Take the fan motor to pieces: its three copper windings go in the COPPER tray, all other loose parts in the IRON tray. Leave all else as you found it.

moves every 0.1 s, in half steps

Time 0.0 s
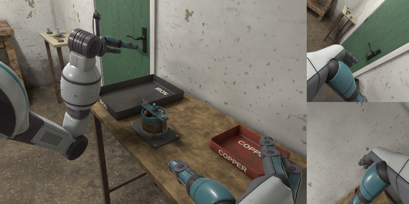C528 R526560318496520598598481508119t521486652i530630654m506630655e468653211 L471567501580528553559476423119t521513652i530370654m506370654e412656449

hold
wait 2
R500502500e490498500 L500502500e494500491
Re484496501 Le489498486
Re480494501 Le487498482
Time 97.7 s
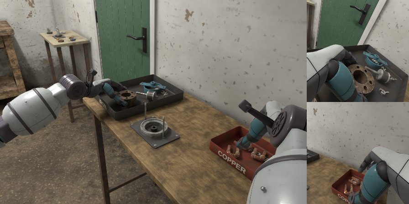C528 R566593381478584550564474572043t521514653i522601655m508554593e511570233 L468624493582557506508500400090t517497653i529386655m506386655e341621388

Lt500502500i500498500m500497500
Lt501507499i500493500m500492500
Lt503510500i501490500m500489500
Lt504506500i501495500m499489500
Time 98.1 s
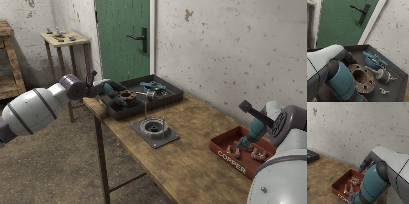C528 R566593381478584550564474572043t521514653i522601655m508554593e511570233 L468624493582558506508500400104t518503653i529378655m506379655e341621388

L500498500m499492499
L500466500t502503500i500498500m499491499
L500428500t501506499i500493499m499490499
L495396493t501508499m500497501e503494530
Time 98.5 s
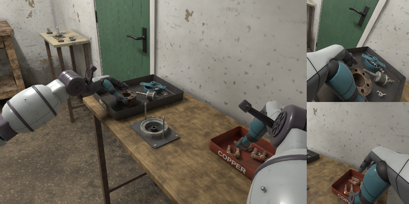C528 R566593382478584550564474572043t521514653i522601655m508554593e511570233 L468617493582558506508499400118t521509653i530373654m506367654e342621389

L485390482m500502501e497494529
L472392468m500504500e489494518
L460402454e481496505
L447420440m500501500e463496486
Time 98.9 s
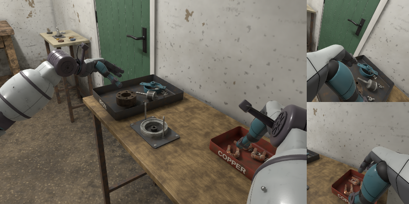C528 R566593382478583550564474572043t521514653i522601655m508554593e511570233 L463595487581558506508499400119t521514652i530372654m506369654e340620393

L440446431e450496466
L445488436e445496448
L458526452e447496440
L478534475e465498457
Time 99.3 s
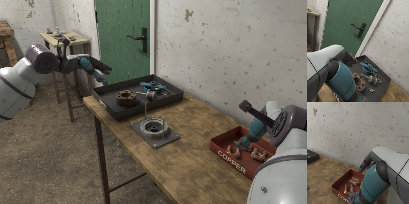C528 R566593381478584550564474572043t521514653i522601655m508554593e511570233 L452591474581558506508499400119t521514652i530372654m506369654e330620383

Le485498484
L500502500
hold
hold
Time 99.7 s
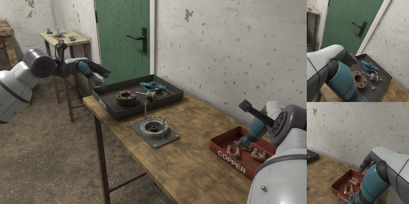C528 R566593382478584550564474572043t521514653i522601655m508554593e511570233 L451593473582558506508499400119t521514652i530372654m506369654e328619381

hold
hold
L502500502
hold
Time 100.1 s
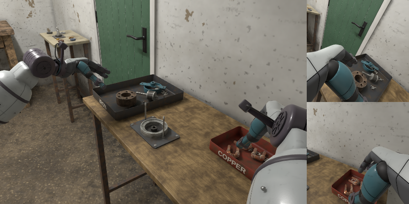C528 R566593381478584550564474572043t521514653i522601655m508554593e511570233 L451593473581558506508499400119t521514652i530372654m506369654e328619381

hold
hold
hold
hold
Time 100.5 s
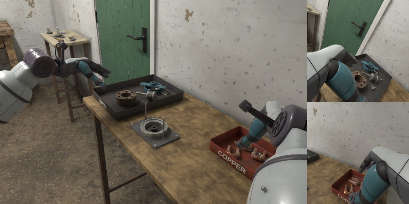C528 R566593381478584550564474572043t521514653i522601655m508554593e511570233 L451593473581558506508499400119t521514652i530372654m506369654e328619381

hold
hold
hold
hold
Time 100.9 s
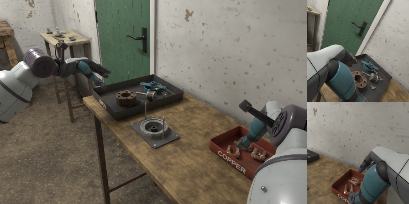C528 R566593381478584550564474572043t521514653i522601655m508554593e511570233 L451593473581558506508499400119t521514652i530372654m506369654e328619381

hold
hold
hold
hold
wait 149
done
